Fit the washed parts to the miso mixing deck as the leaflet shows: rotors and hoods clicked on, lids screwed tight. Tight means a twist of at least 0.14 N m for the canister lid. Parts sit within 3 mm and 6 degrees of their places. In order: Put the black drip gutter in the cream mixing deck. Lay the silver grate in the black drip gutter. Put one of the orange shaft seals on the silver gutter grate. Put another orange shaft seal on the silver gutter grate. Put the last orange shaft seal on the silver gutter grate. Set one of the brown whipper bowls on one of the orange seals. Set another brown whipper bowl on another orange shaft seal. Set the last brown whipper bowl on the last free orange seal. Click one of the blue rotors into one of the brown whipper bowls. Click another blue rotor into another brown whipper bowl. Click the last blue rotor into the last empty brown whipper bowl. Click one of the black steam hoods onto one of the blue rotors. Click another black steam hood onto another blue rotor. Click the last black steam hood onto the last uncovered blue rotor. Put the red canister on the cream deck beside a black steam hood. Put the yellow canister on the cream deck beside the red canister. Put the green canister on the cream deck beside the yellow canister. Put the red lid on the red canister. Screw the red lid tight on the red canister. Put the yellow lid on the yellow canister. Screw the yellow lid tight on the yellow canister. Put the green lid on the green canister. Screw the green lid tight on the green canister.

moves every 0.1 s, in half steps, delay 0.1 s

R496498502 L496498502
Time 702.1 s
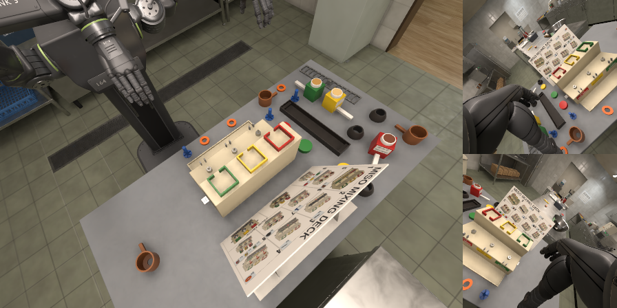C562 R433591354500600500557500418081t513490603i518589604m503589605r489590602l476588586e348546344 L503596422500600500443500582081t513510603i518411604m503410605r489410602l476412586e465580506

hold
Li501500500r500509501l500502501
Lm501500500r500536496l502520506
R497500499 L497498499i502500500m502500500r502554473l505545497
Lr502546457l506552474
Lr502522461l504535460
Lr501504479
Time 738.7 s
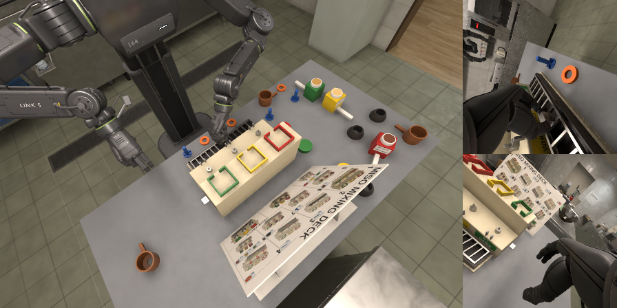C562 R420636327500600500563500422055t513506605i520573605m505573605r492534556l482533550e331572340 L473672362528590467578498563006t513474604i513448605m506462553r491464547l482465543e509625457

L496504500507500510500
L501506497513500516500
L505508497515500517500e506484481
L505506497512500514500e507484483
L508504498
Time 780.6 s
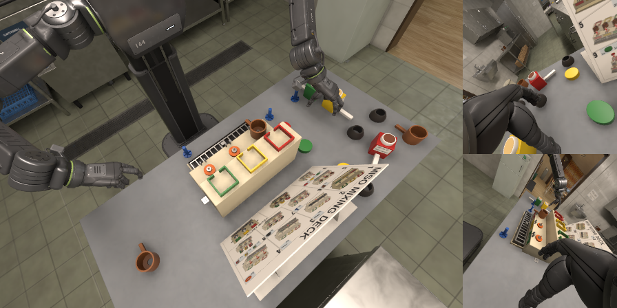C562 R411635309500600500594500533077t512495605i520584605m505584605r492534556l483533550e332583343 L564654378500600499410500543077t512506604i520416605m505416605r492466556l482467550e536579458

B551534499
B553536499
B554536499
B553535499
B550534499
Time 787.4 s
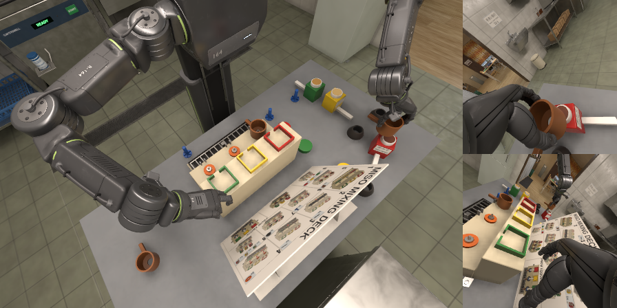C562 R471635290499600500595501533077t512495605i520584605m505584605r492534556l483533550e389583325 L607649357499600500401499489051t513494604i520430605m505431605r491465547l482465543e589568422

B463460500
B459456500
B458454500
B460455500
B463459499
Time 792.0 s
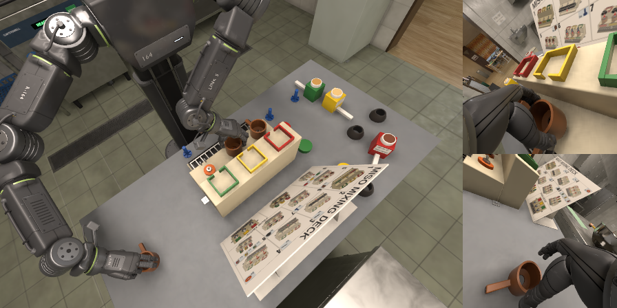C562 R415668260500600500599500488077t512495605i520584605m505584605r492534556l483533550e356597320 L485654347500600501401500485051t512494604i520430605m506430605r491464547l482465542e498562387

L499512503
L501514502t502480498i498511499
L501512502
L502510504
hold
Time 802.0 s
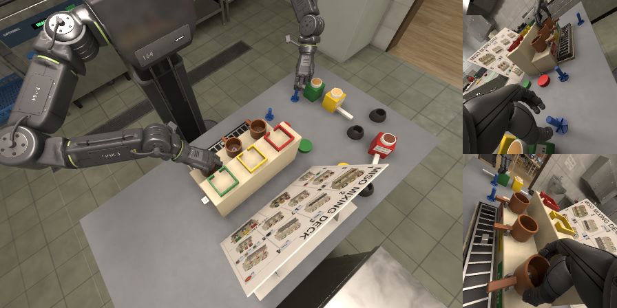C562 R464657330501600501600499493054t512504604i521570605m506570605r491536547l482535543e367598317 L548665422499600500520500598031t512483604i520439605m505439605r492466556l482468550e528584501

R498470501t500498500i500502500m500502500
R498460501t500495500i500506500m500506500r500500501l500500501
R498458501i500508500m500507500l500500502
R498464501t500498500m500506500r500498505l500499503
R498472501t500501500i499503500r500499503l501498505
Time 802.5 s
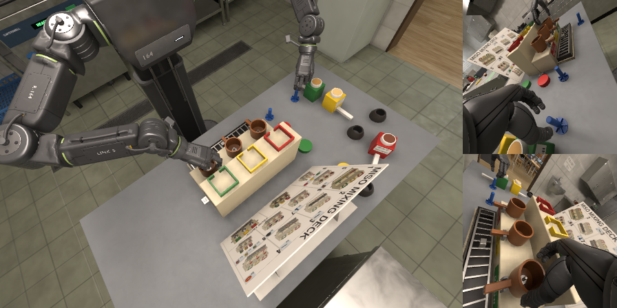C562 R464650329501600501600499493066t512498604i521577605m506576605r491536548l482535544e367596317 L548665422499600500520501598031t512483604i520439605m505439605r492466556l482468550e528584501

Rl500499503
R498490501r500500502l500500502
Rl500500501
Rl501499502
Rr500500502
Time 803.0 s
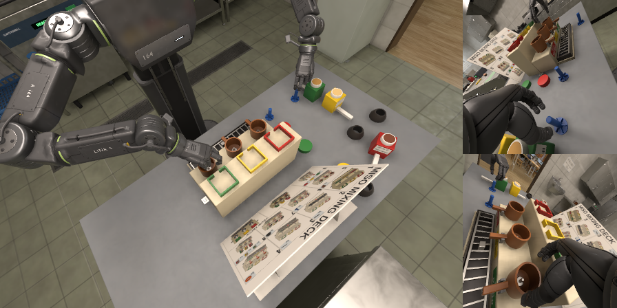C562 R464648329501600501600499493066t512500604i520579605m506578605r491534553l482533549e367594316 L548665422499600500520501598031t512483604i520439605m505439605r492466556l482468550e528584501

Rl500500501
Rr500500502l500500501 L499504498t500495500i500505500m500505500
L499514494
L498528492m500505500
L498538492t500497500i500505500m500505500
L499542494501500497500t500497500i500505500m500505500
L498534496t500497500m500505500
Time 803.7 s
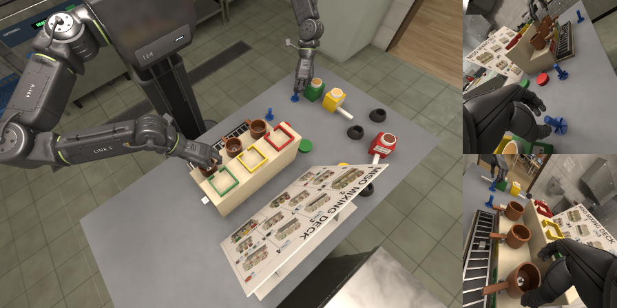C562 R464648329501600501600499493066t512500604i520579605m506578605r491534555l482532550e367594316 L548669420499600500520500598021t513478604i520444605m505444605r492466556l482468550e530583498

L497524499t500497500i500505500m500505500
Lt500497500i500505500m500505500
Lt500496500i500505500m500505500
Lt500496500i500505500m500505500
Lt499500500i500503500m500501500
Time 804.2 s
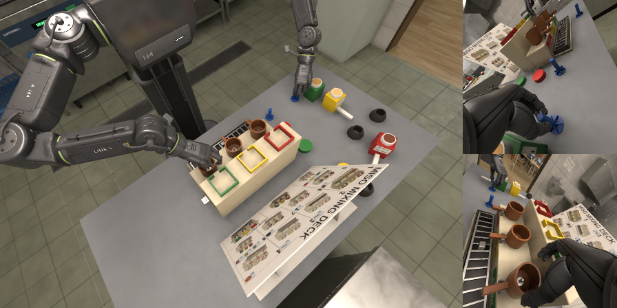C562 R464648329501600501600499493066t512500604i520579605m506578605r491534555l482532550e367594316 L548674420500600500520500598010t513474604i520451605m505452605r492466556l482468550e532583494

Lt500495499i499502499m500502499r500500499
Lt501490497i499504498m500504497r500500498l500499498
Lt502487496i499504498m499505497r500500497l500500498
R495498503500496500500t501504500i500497500m499497500 L498496501i499505498l501500498
R486496512500486500500t501509500i500492500m499491500 L497484499t501488496i499507498m499506498r500500498l501500498
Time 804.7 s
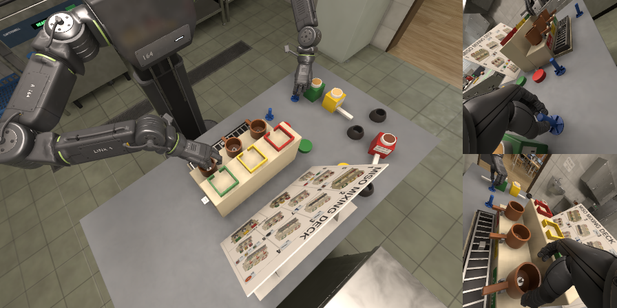C562 R464648329501600501600499493066t512500604i520579605m506578605r491534555l482532550e367594316 L548674420500600500520500598007t513473604i520453605m505453605r492466554l482467548e533583494

R472492525500468500500t500513500i500488500m500488500 L496466496r500500498
R451494549500440500500t500513500i500488500m500488500 L487446487r500500498l500500498
R428500571500412500500t500503500i500496500m500496500 L475428472500502500500
R412518588500390500500t500505500i500498500m500498500l500500499 L458406452500504500500i498507497r500500498l500500498
R404540595500380500500t500499500i500498500m500498500l501500500 L446388433500506500500
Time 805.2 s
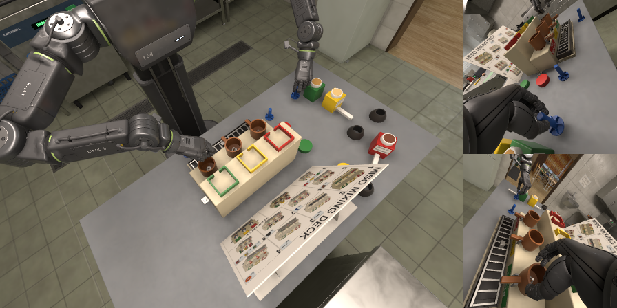C562 R457647336500600500598500522040t513513604i520566605m505565605r491534555l482532550e362592317 L547667418500600500520500598006t513472604i521453606m505454605r492467551l483467546e530583498

R403566597502378499500t500504500i500495500m500496500 L434380417502508499500
R408584593502384499500t500501500i500499500m500499500 L426382405502508499500r500499498l500499499
R425580578502406499500t501508499i500497499m500497499r500500499l500500499 L419392395502510499500
R445564556503432501500t500501500i500498500m500499500r500500501l500501500e518526500 L412408387502510499500
R467540532503460501500t500503500m500498500r500499500 L404430380502510499500e551468383
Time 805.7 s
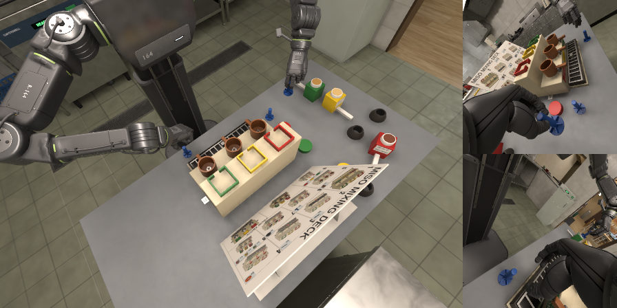C562 R440658353500600499557500582036t513515604i520563605m505563605r492534555l483532550e359597319 L536646403501600501524499597006t513472604i521453605m505454605r492466549l482467544e533580493

R483518515t500508499i500495500m500495500r500500499l500500499 L399452374500510500500r500499499l500499499e547468361
R492506506t500502500i500499500m500499500r500499500l500499500 L395480371500512500500e539474344
Rt500498500i500501500m500501500r500500501 L399502374500512500500e526480337
Rr500500501l500500501 L412518392500510500500e513490351
L431526416498508501500r499499499
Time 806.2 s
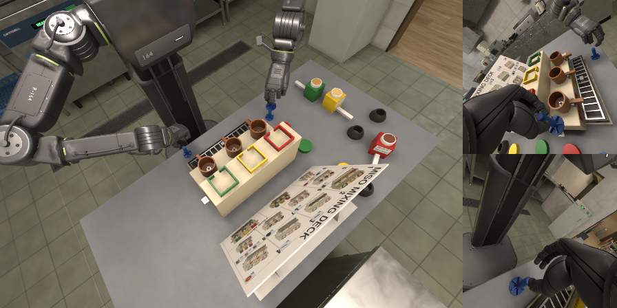C562 R435665358500600501536499593027t513521604i520560605m505560605r492533555l482532550e360599319 L515635375502600503533496594006t513472604i521453605m505454605r492465548l482465543e543573465

L454526449
L477524476498502501500
L492516493
hold
hold
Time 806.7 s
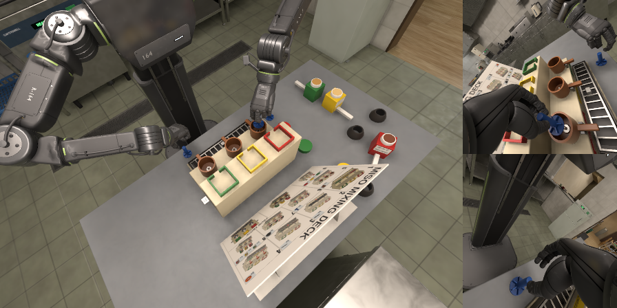C562 R435665358500600501536499593032t513517604i520561605m505561605r492534556l482533550e360598319 L506640363502600503536497593006t513472604i521453605m505454605r491464547l482465543e543574449

hold
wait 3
R499500503 L499500503
R502500504
hold
Li497508497
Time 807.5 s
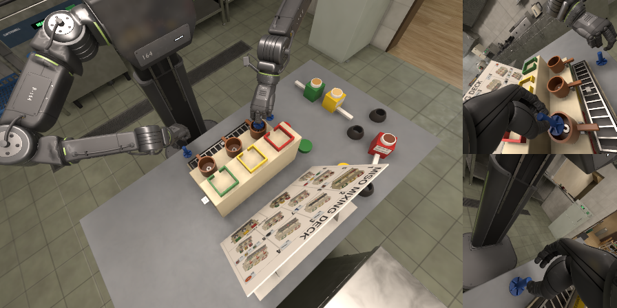C562 R435665359500600501536499593032t513517604i520561605m505561605r492534556l482533550e361598319 L506641363502600503536497593006t513472604i521453605m505454605r491464547l482465543e543574449

hold
hold
L499502503
L499506503497500499500
L500510504
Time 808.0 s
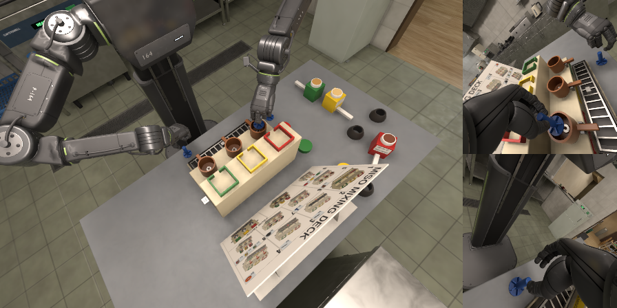C562 R435665359500600501536499593032t513517604i520561605m505561605r492534556l482533550e361598319 L506641363502600503536497593006t513472604i519453605m504454605r491464547l482465543e543574449

L498512505496500500500
L497514504
L497514504
L499514503
R498500501 L499514503
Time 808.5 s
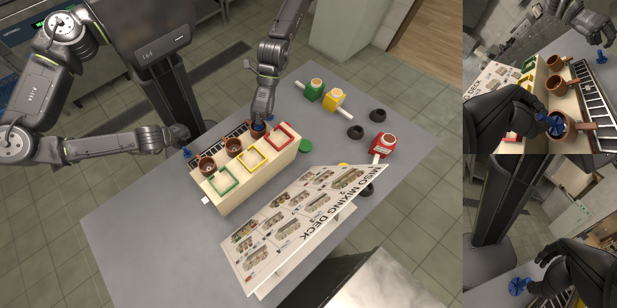C562 R435665359500600501536499593032t513517604i520561605m505561605r492534556l482533550e361598319 L506644364502600500536499593006t513472604i519453605m504454605r491464547l482465543e543576449

L498514501
L498514501
L498514501
L499514503
L499514503
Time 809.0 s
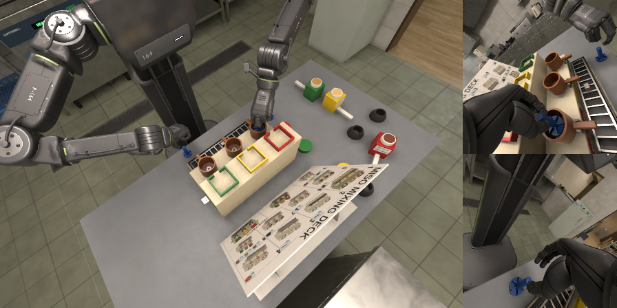C562 R435665359500600501536499593032t513517604i520561605m505561605r492534556l482533550e361598319 L506647364502600500536499593006t513472604i519453605m504454605r491464547l482465543e543577449

L499514503
L498514501
L498514501t500489497
L498514501
L499518503
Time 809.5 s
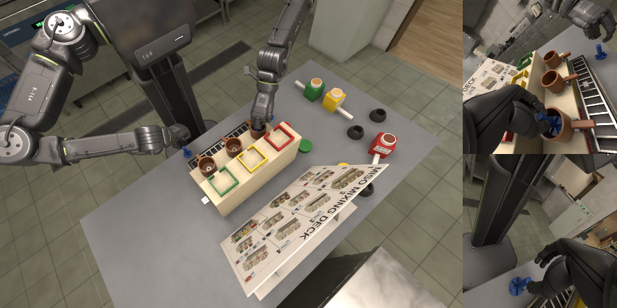C562 R435665359500600501536499593032t513517604i520561605m505561605r492534556l482533550e361598319 L506649364502600500536499593006t512472604i519453605m504454605r491464547l482465543e543579448

L501498502
hold
L498484501
hold
hold
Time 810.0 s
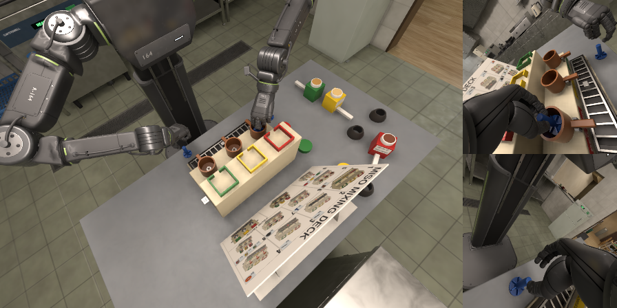C562 R435665359500600501536499593032t513517604i520561605m505561605r492534556l482533550e361598319 L506649364502600500536499593006t512472604i519453605m504454605r491464547l482465543e543579448

hold
L499500503
L499502503
L499506503
L499508503
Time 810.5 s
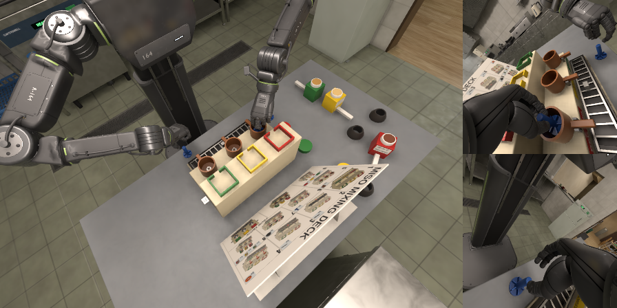C562 R435665359500600501536499593032t513517604i520561605m505561605r492534556l482533550e361598319 L506649364502600500536499593006t512472604i519453605m504454605r491464547l482465543e543579448

L499508503
L499506503
L499506503
L498506501
L498508501
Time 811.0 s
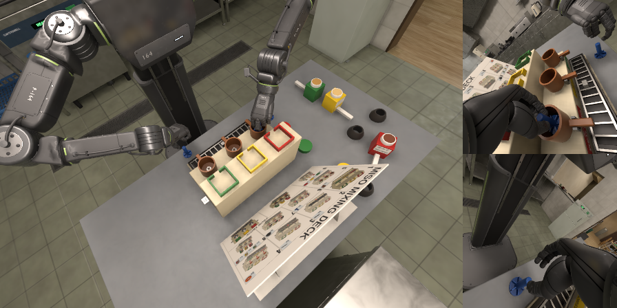C562 R435665359500600501536499593032t513517604i520561605m505561605r492534556l482533550e361598319 L506651364502600501536499593006t512472604i519453605m504454605r491464547l482465543e543580448

L498508501
L499508503
L499508503
L501508502
hold
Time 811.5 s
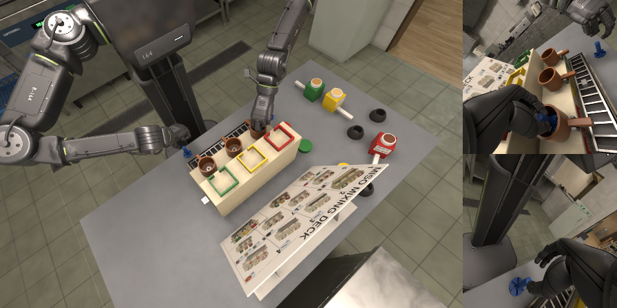C562 R435665359500600501536499593032t513517604i520561605m505561605r492534556l482533550e361598319 L506652364502600500536499593006t512473604i519454605m504455605r491464547l482465543e543581448

L501508502t500488496i499507497m501503498
hold
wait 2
L499504503m500502500
L498500501
hold
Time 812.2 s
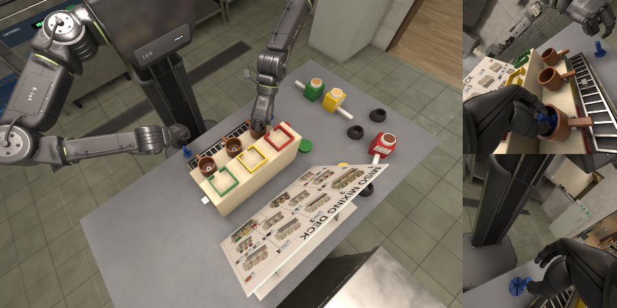C562 R435665359500600501536499593032t513517604i520561605m505561605r492534556l482533550e361598319 L506652364502600500536499593006t512473604i520454605m505454605r491464547l482465543e543581448

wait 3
L500500500t500490497i499505498
Lt500496499i499502499m500501499
L500498500t500501500i500499500m500499500
Lt500501500i500499500
Lt500502500i500498500m500497500
Lt500502500i500498500m500497500
Lt500505500i500494500m500493500r500500501l500500501
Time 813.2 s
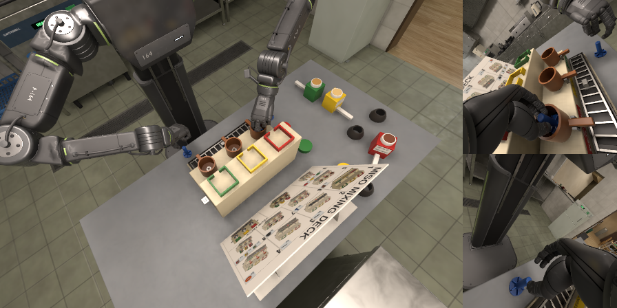C562 R435665358500600501536499593032t513517604i520561605m505561605r492534556l482533550e361598319 L506652364502600501536499593011t513476605i520452605m505453605r491464547l482465543e543581448

Li500493500m500491500r500500503l500500502
Lt500502500i500494500r500501503l500501502
Lt500499500i500496500r500502505l501502505
R499506498t500505500i500495500m500496500 L499492503r500501503l500501503
R502516495 L499480503m500499501r500500503l500500503
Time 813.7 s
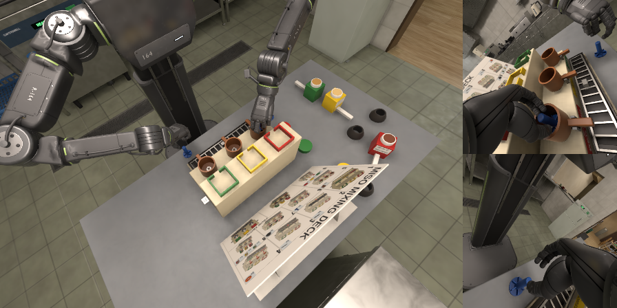C562 R435665359500600501536499593032t513517604i520561605m505561605r492534556l482533550e361598319 L506652364502600500536499593022t513479605i520444605m505444605r491466551l482467547e543581448

R503530492i500495500m500496500 L499468503r500500502l500500501
R503542492t500504500i500495500m500496500 L498460501l500500501
R501544493497500499500i500495500m500496500 L498460501r500500502l501500501
R499538498t500503500i500495500m500496500 L498468501
R498526501t500503500i500495500m500495500 L496478502r500500501
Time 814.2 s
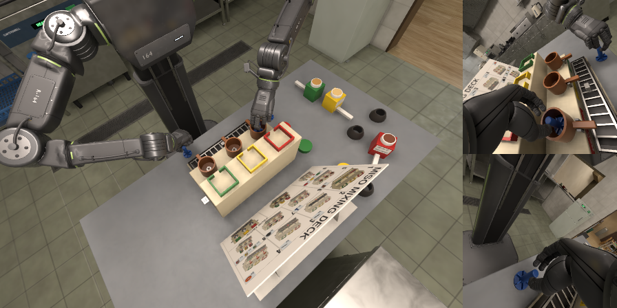C562 R436672357500600500536500593018t513524604i520553605m505555605r492534556l482533550e362601319 L506646364502600500536499593022t513478605i520444605m506443606r491466554l482467549e543578449

Rt500503500i500495500m500496500 L497488504l500500501
Rt500503500i500495500m500495500
Rt500504500i500494500m500495500
Ri500497500m500495500
Rt500501500m500499500
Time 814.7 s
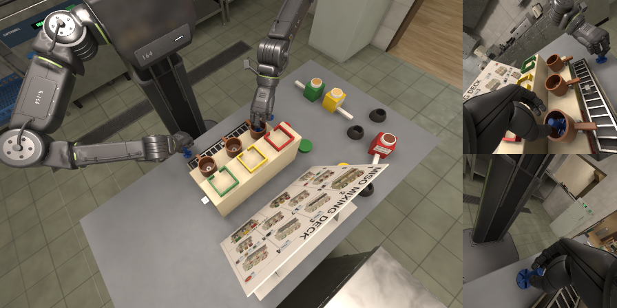C562 R435674357500600500536500593009t513527605i520547606m505549605r492534556l482533550e363603320 L506644364502600500536499593022t513478605i520444605m506443606r491466555l482467550e543577450

Rt500506498i499497498m500498498r500500499l500500499
Rt501511496i499495497m500497497r500500497l501500498
R500498500t501513496i498494497m500495497 L499496503t500503500i500497501m500498500
R501484502t501511497l501500498 L505488515500502500500t500504500i500495501m500496500
R502464499r500500498l501500498 L512478534498506501500t500504500i500496500
R508440494r500500498 L528474573498510501500
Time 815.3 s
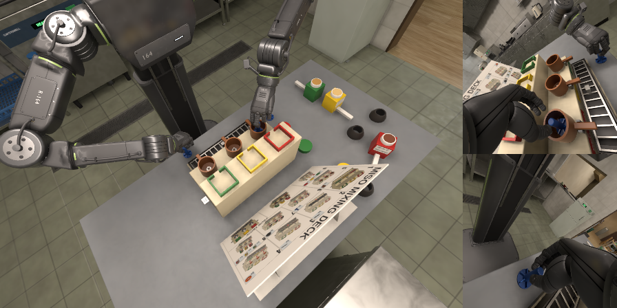C562 R436674357500600500536500593007t513528604i520546605m506548605r492533553l483533548e363602320 L506643364502600501536499593026t512480605i520441606m506441606r491466555l482467550e543577450

R517418485r500500498l500500498 L541482609499516503500
R531390473e517458485 L548520628501518502500
R545370460501500502500r500500498l500500498e528448479 L549564630501520502500
R558358446e542442477 L542602615501518502500
R569364432501498502500e558450478 L537620596501514502500
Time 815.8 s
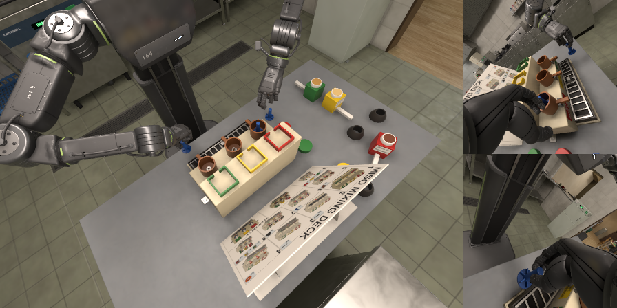C562 R440656353500600499536500593007t513528604i520546605m506548605r492533551l482533546e363595317 L514644384501600499545500589031t512482605i520439605m506439606r491466555l482467550e541578473

R586392417t501511496i499494498r500501498l500501499e579460479 L525606568501510502500
R598430406499498503500e598460480 L516580546
R592476412e600466486 L508548525502504499500
R574508429e588474492 L502522513
R547524454
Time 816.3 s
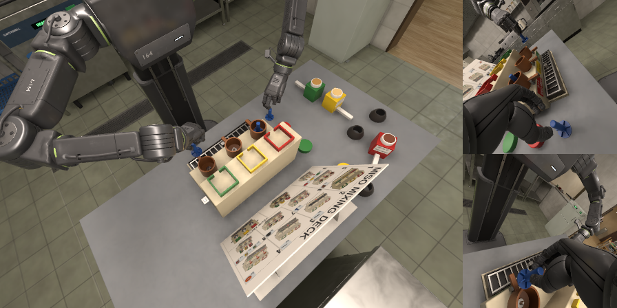C562 R457637336499600500535500594006t513528604i520546605m506548605r492534548l482534544e379586313 L519663398500600499552501586031t512482605i520439605m506439606r491466555l482467550e539584481

R521526476r500501499l500501499
R506518490 L496498502500500500500
hold
hold
hold
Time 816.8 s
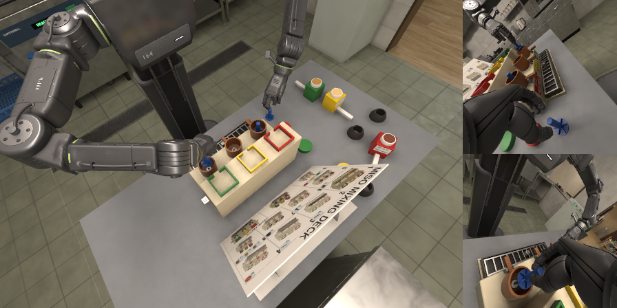C562 R463641330498600500535501594006t513528604i520546605m506548605r492535547l482535543e386586313 L519664399500600500552500585031t512482605i520439605m506439606r491466555l482467550e539584481

Rm499494498r499501499
hold
hold
hold
L497498499
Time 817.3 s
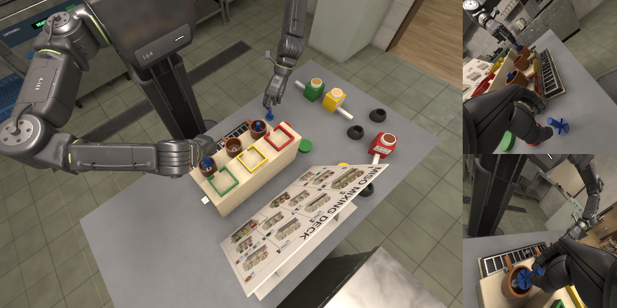C562 R464641330499600499535501594006t513529604i520546605m505548605r491536547l482535543e386586313 L519664398500600500552500585031t512482605i520439605m506439606r491466555l482467550e539584481

hold
R496498500
L496498500
hold
hold
L498498501
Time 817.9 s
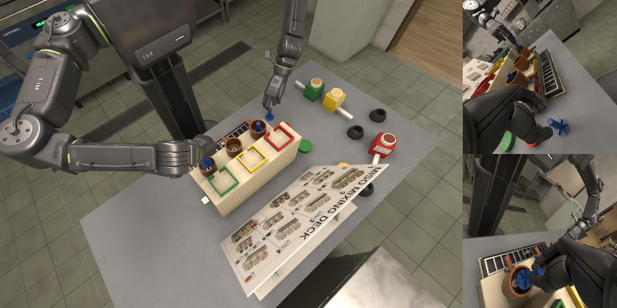C562 R463641330499600499535501594006t513529604i520546605m505548605r491536547l482535543e386585313 L519664398500600500552500585031t512482605i520439605m506439606r491466555l482467550e539584481

R498502501
R498506501502502499500
R496510500503502496500
R496512500504502496500
R496514500
R496516500
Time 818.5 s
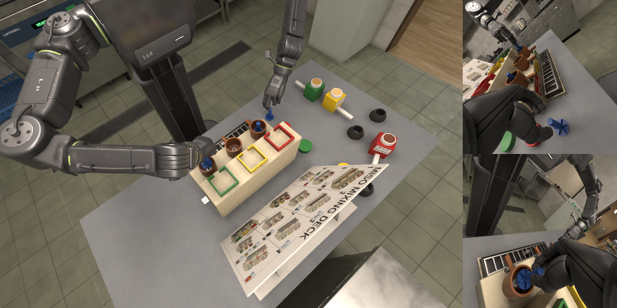C562 R463643330500600501536499593006t513529604i520546605m505548605r491536547l482535543e385587313 L519664398500600500552500585031t512482605i520439605m506439606r491466555l482467550e539584481

R496514502
R498514501
R498514501
R498514501
R498514501
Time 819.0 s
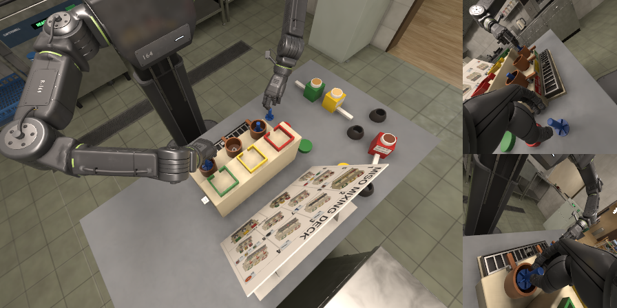C562 R463646330500600502536498593006t513529604i520546605m505548605r491536547l482535543e385588313 L519664398500600500552500585031t512482605i520439605m506439606r491466555l482467550e539584481

R498514501
R498514501
R498514501
R496514502
R496514502
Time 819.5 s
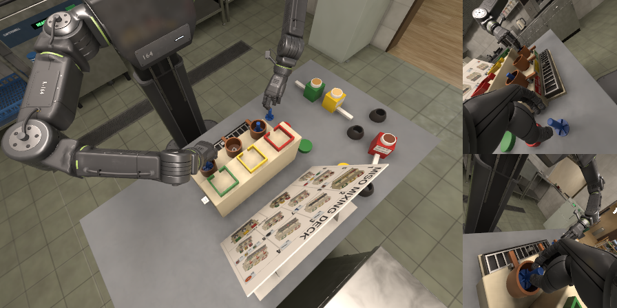C562 R463649330500600502536498593006t513529604i520546605m505548605r491536547l482535543e385590314 L519664398500600500552500585031t512482605i520439605m506439606r491466555l482467550e539584481

R498514501
R498514501
R498514501
R498512501
hold
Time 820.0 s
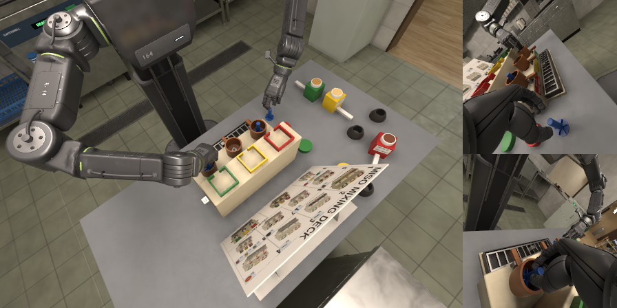C562 R463652330500600502536498593006t513529604i520546605m505548605r491536547l482535543e385592314 L519664398500600500552500585031t512482605i520439605m506439606r491466555l482467550e539584481

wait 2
R498502501t500507498i499497499m500497499
R498500501t500501500i500499500m500499500
Rt500499500i500501500m500501500
R498496501t500499500i500502500m500502500
R498486501t500498500i500502500m500503500
R498472501t500498500i500503500m500503500e501482497
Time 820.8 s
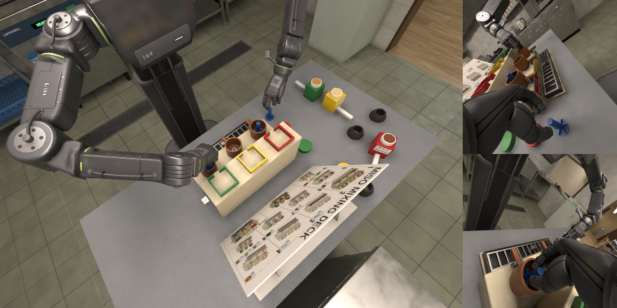C562 R463652330500600502536498593010t513526604i520548605m505549605r491536547l482535543e385592314 L519664398500600500552500585031t512482605i520439605m506439606r491466555l482467550e539584481

R498462501t500495500i500509500m500506500r500500501l500500501
R498458501i500508500m500506500r500499503l500499503
R498464501t500498500r500498506l501498504
R498472501i500502500r500499504l501499504
R498482501l500500503
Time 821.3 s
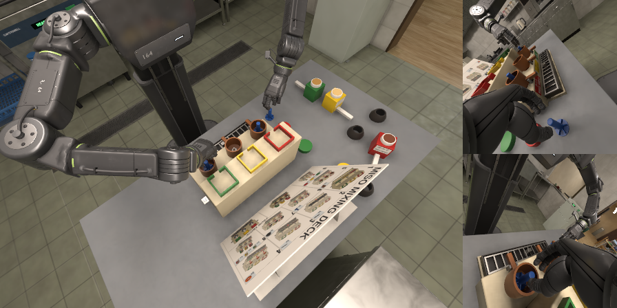C562 R463645330501600501536498593022t513522604i520557606m505556605r491534551l482533546e385588313 L519664398500600500552500585031t512482605i520439605m506439606r491466555l482467550e539584481

Rm501500500r500500502l500500502
hold
Rl500500501
Rr500500502l500500501
hold
Rl501500501 L499506498t500493500i500505500m500506500
Rr500500501 L500516496
